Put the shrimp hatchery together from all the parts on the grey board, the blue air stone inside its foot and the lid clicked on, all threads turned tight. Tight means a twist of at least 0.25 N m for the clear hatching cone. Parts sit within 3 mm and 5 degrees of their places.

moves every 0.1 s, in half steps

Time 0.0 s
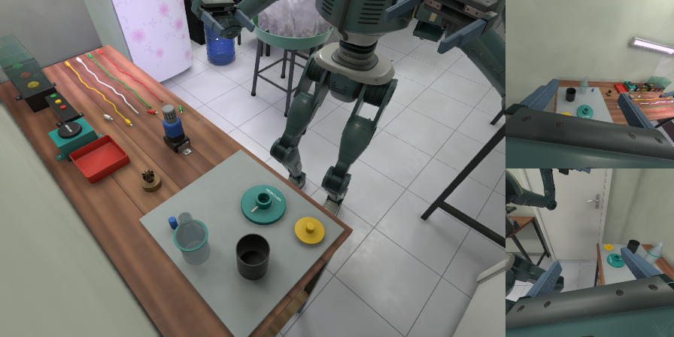C551 R493590442566529431435476428110e479625530 L568556369414527456454499589110e659601380

hold
B502502499
B507507497
B515513493
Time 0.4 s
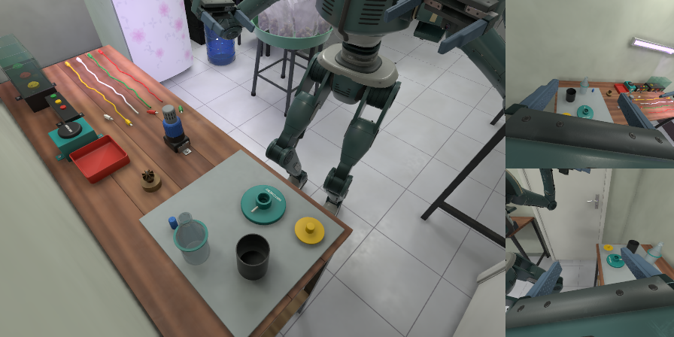C551 R493590441565529430434476429110e480625529 L567556367414527456455499589110e658601378

B522520489
B528525486
B533530484
B537533483
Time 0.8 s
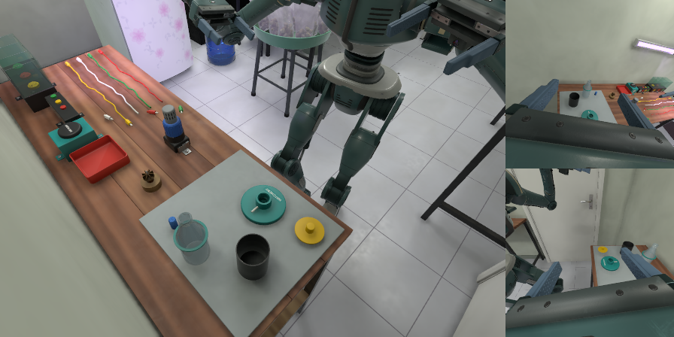C551 R492590428562529428432476431110e482625518 L563556352412527460458499591110e655601361

B539535482
B540536481
B539535481
B536532482
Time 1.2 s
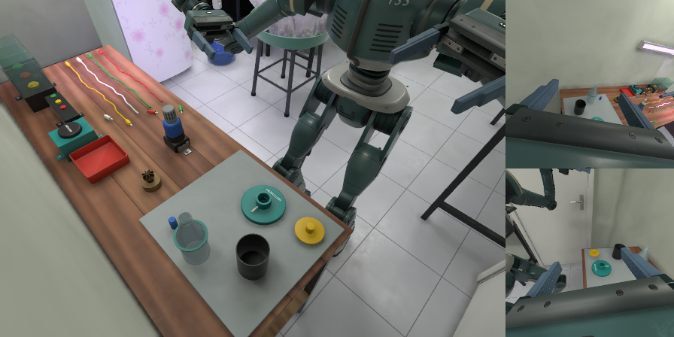C551 R490590411558530424428476435110e485625502 L557556331410527465463499593110e650601336

B531528485
B526524487
B520518490
B514512493
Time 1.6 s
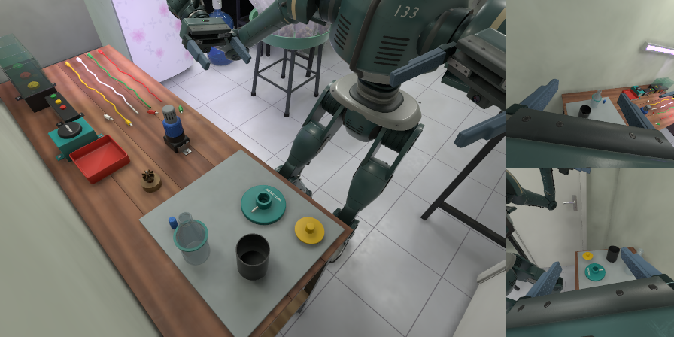C551 R489590401556530422426476437110e487625491 L553556319409527468466499594110e645601318

hold
hold
hold
hold
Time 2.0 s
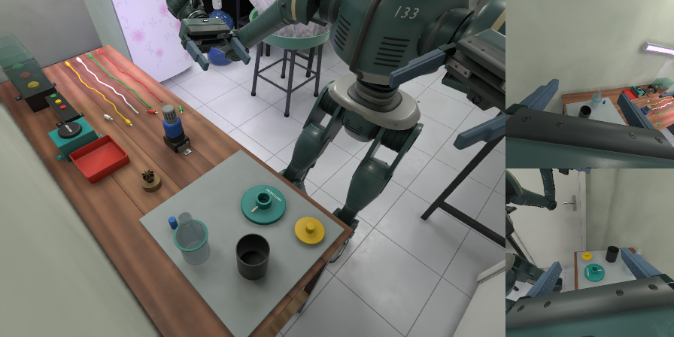C551 R488590401555529422426476438110e487625489 L552556318409527468467499594110e644601316

hold
hold
hold
R494508491502506502460
R488520480507512503460
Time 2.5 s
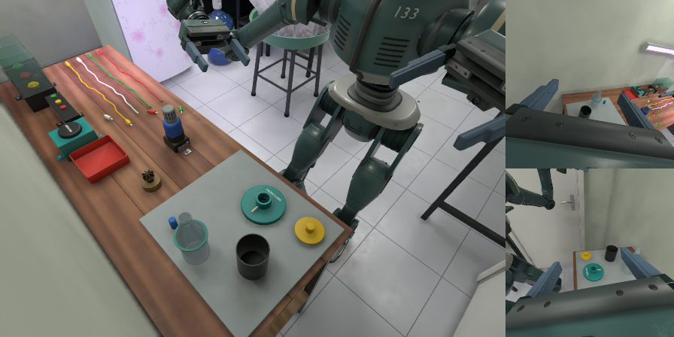C551 R487591399553531421424476440105e487625489 L552556318409527468467499594110e644601316

R478540461515524503460
R467558443521534504460
R458572429525544503460
R452580422529550502461e491500475
